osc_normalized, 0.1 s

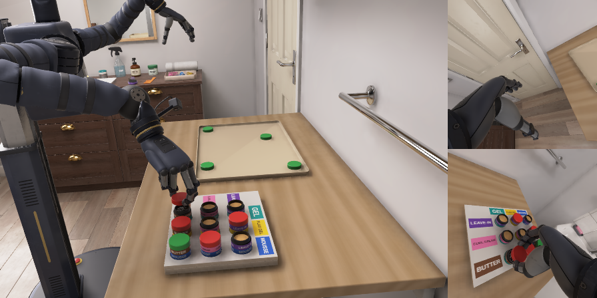R 292 -575 81, 0 0 -100, 49 -87 0, 33, tips 15 23 124, 24 71 125, 7 71 125, -10 43 56, -22 42 51. L 495 269 320, 0 0 -100, -100 0 0, 96, tips 15 12 123, 21 -106 124, 4 -106 125, -13 -107 122, -28 -104 102. Base. Camera 183 -1261 467, 28 88 -38, 95 -32 -6

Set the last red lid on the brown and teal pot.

[0.000, -0.001, -0.016, 0.000, 0.000, 0.000, 0.63, 0.000, 0.000, 0.000, 0.000, 0.000, 0.000, 0.000, 0.000, 0.000, 0.000, 0.000, 0.000, 0.000, 0.000, 0.000, 0.000, 0.000, 0.000, 0.000, 0.000, 0.000, -1.00, 0.000, 0.000, 0.000, 0.000, 0.000, 0.000, 0.000, 0.000, 0.000, 0.000, 0.000, 0.000, 0.000, 0.000, 0.000, 0.000, 0.000, 0.000]
